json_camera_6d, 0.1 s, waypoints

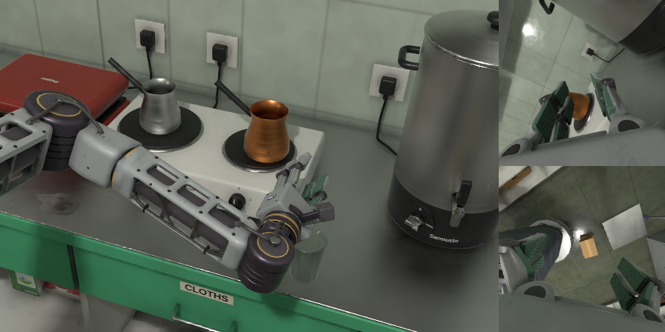R 123 388 402, -5 81 59, 43 55 -71, 112. L 102 18 1090, 34 -54 77, 63 74 24, 42. Camera 814, 4 -81 -59
{"right": {"position": [0.123, 0.388, 0.402], "rotation": [0.899, -0.223, 0.376, 0.434, 0.549, -0.714], "gripper": 0.112}, "left": {"position": [0.102, 0.018, 1.090], "rotation": [0.700, -0.407, -0.586, 0.629, 0.740, 0.238], "gripper": 0.042}}

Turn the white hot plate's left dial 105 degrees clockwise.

{"right": {"position": [0.122, 0.388, 0.402], "rotation": [0.900, -0.224, 0.375, 0.434, 0.547, -0.715], "gripper": 0.112}, "left": {"position": [-0.009, 0.019, 1.116], "rotation": [0.584, -0.476, -0.658, 0.713, 0.688, 0.135], "gripper": 0.042}}
